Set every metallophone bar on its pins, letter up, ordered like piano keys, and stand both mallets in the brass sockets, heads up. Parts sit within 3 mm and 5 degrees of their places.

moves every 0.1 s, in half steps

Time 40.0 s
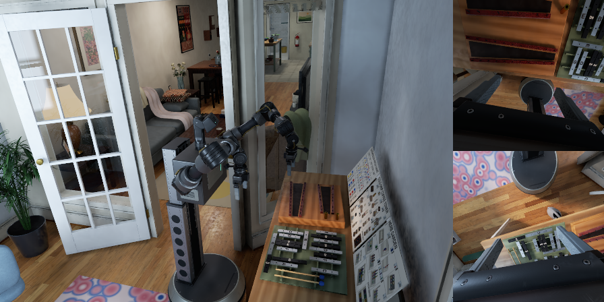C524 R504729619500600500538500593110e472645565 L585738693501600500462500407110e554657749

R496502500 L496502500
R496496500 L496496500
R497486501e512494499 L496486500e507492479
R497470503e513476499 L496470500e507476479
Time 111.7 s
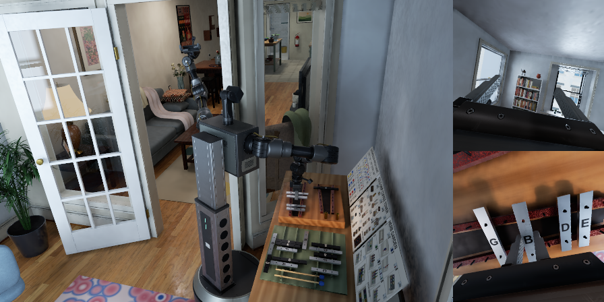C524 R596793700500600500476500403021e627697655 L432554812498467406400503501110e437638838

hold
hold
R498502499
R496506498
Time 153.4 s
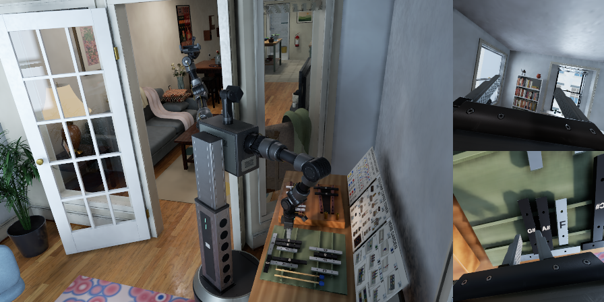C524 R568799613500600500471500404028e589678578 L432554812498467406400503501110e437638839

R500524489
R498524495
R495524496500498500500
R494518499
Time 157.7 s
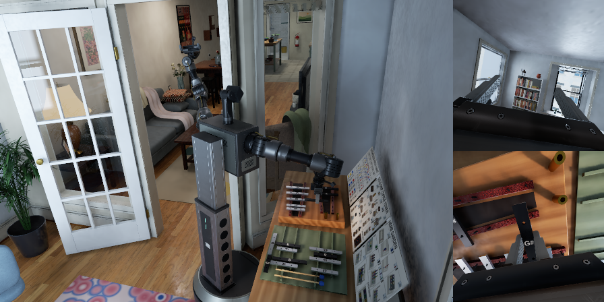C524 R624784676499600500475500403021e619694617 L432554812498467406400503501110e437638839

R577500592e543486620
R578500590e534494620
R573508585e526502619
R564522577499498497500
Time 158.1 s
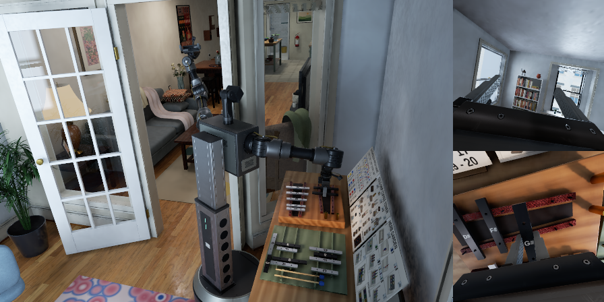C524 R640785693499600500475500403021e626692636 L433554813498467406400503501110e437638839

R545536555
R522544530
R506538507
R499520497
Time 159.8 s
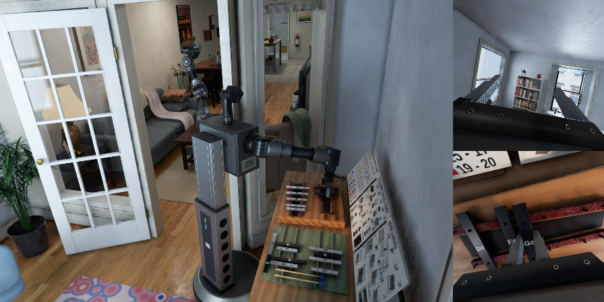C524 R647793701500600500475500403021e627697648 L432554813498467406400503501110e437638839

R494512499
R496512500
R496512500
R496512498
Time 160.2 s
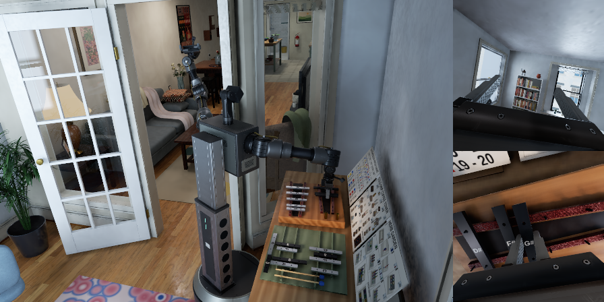C524 R647795702500600500475500403021e627698648 L432554812498467406400503501110e437638839

R496514498
R497514497
R496512498
hold
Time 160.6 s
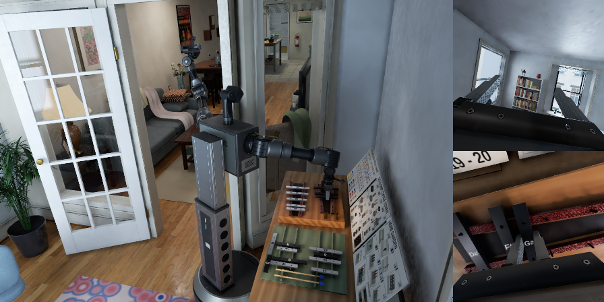C524 R647798702500600500475500403021e626699649 L433554813498467406400503501110e437638839

hold
hold
R496500498500500500510
R496502498500500500507
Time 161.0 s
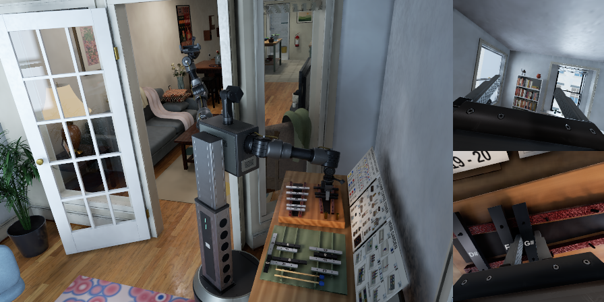C524 R646798702500600500475500403031e626700649 L432554812498467406400503501110e437638839

hold
R497482497
R497452497
R493432482
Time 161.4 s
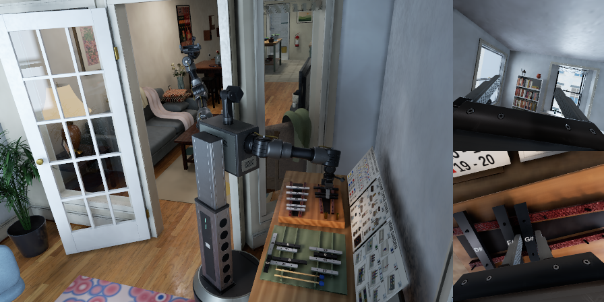C524 R647792702500600500475500403028e627697648 L433554813498467406400503501110e437638839

R483436455
R475456423
R470480401
R468498391499502502500
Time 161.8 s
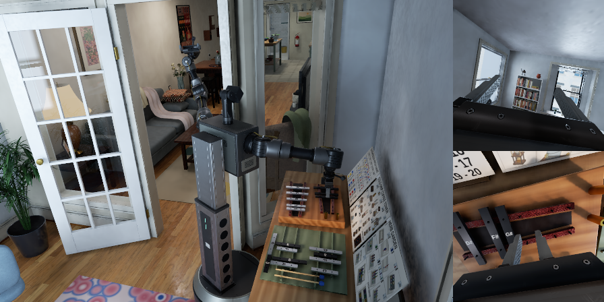C524 R642785686500600500475500403028e625692633 L432554813498467406400503501110e437638839

R465504388
R465506388500502500500
R465506388500502500500
R464504390
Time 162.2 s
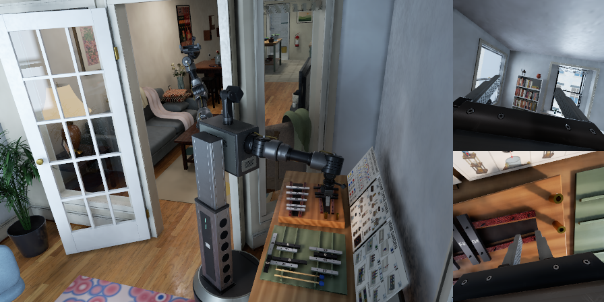C524 R635786665500600500474500403028e618690612 L433554813498467406400503501110e437638839

R464504390
R465504388500502500500
R466504386
R465504388500502500500
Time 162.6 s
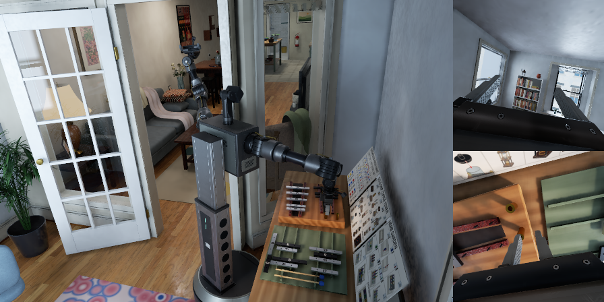C524 R629786643500600500473500404028e606686594 L433554812498467406400503501110e437638839

R466504390
R465504388500502500500
R465504388
R465504388502502501500
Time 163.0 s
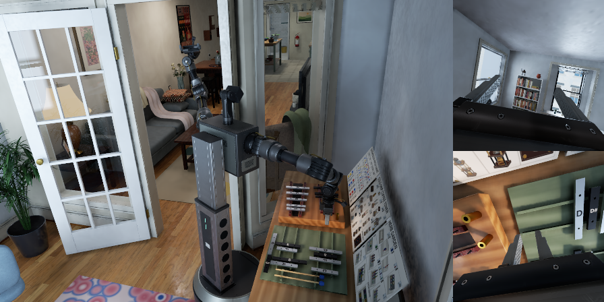C524 R622787621500600500472500404028e593680581 L433554812498467406400503501110e437638839

R466506390e449482462 Le507504503
R465506388500502500500e451486467
R466506390500502500500e452486470
R468518396
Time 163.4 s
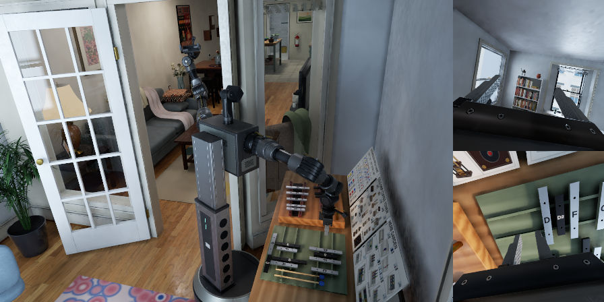C524 R615788599499600501471500404028e579675572 L432554812498467406400503501110e437638839

R472542411500502500500
R479562438
R490568469
R497552492
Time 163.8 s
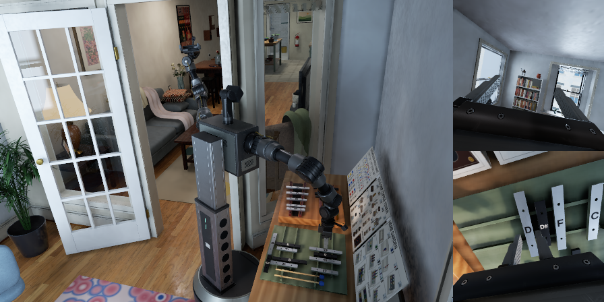C524 R612799589499600501470500405028e580675572 L432554812498467406400503501110e437638839

R498526499
hold
hold
hold
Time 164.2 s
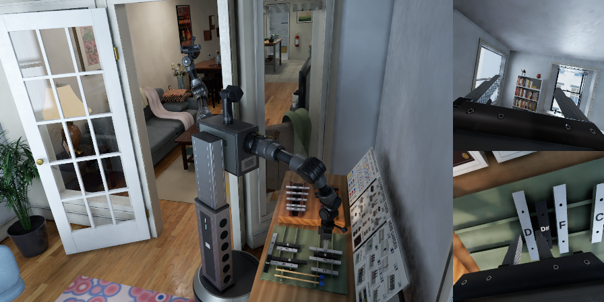C524 R612800589499600500470500405028e582677573 L432554812498467406400503501110e437638839

R497516501
R497528501499500497500
R497532501
R498524499
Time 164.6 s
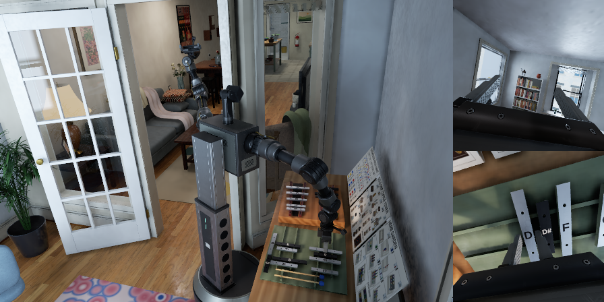C524 R612805589500600500470500405028e585678575 L433554812498467406400503501110e437638839

R498520499
R496518498
R497518501
R497516501
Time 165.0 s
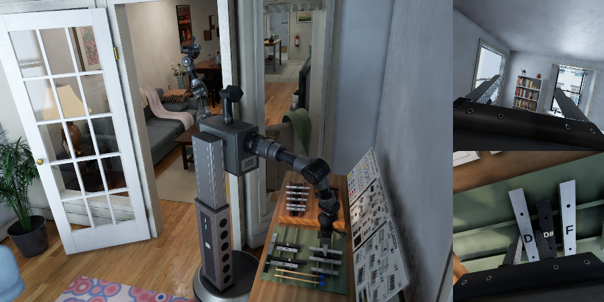C524 R612808589500600500470500405028e588680577 L432554812498467406400503501110e437638839

hold
hold
hold
R498502499500500500484
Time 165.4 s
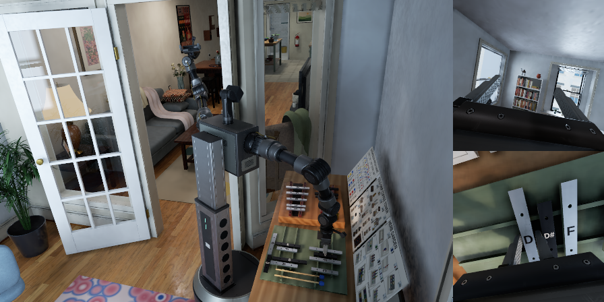C524 R612809589500600500470500405028e588681577 L432554812498467406400503501110e437638839

R498502499
hold
hold
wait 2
R498484499
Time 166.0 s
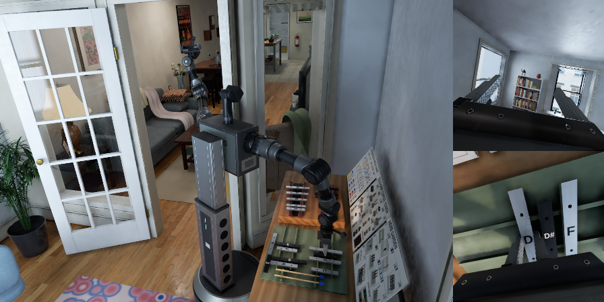C524 R612809589500600500470500405021e589681577 L433554812498467406400503501110e437638839

R498454499e480476487 Le505506502
R497420501
R496396505
R495400531
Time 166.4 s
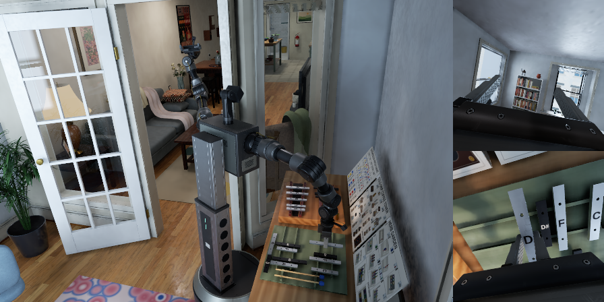C524 R612795590501600500470500405021e579673572 L433554812498467406400503501110e437638839

R494426567
R494460601
R493486618
R494500622502498501500
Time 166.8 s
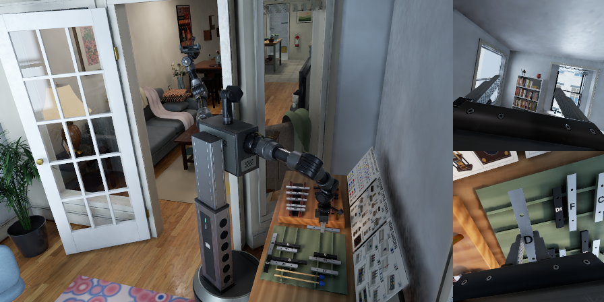C524 R611784607501600500470500405021e579671572 L432554812498467406400503501110e437638839

R492502621
R493500619500498500500
R492502621500498500500
R493502624
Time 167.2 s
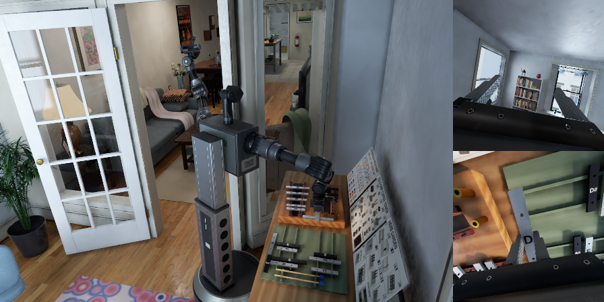C524 R611784631501600500471500404021e593679581 L432554812498467406400503501110e437638839

R492502621500498500500
R493502624
R494502622500498500500e590552621
R494500622e585542632
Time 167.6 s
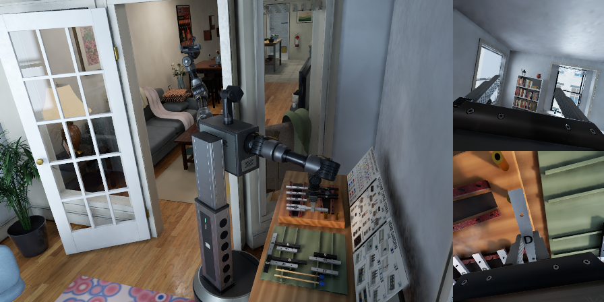C524 R610785655500600500472500404021e609690598 L433554812498467406400503501110e437638839

R494500622500498500500
R491500623e569522645
R492500621e560502654
R491500623500498500500e552488659
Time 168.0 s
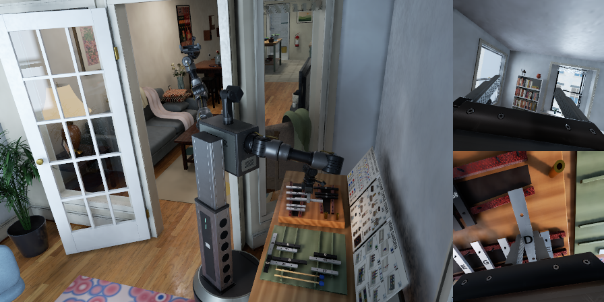C524 R609784680500600500473500404021e622693624 L433554812498467406400503501110e437638839

R493500619e537486652
R492500621e524490647
R492500621e513486648
R493500619500498500500e502488641
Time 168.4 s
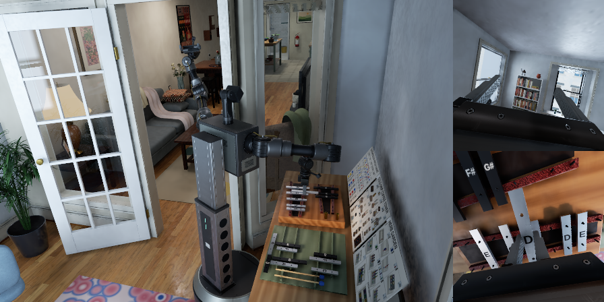C524 R608785704500600500474500403021e628691651 L432554813498467406400503501110e437638839

R494498622e493496633
R492500621e484500629
R490500620e477506621
R492506615501498498500e469508618
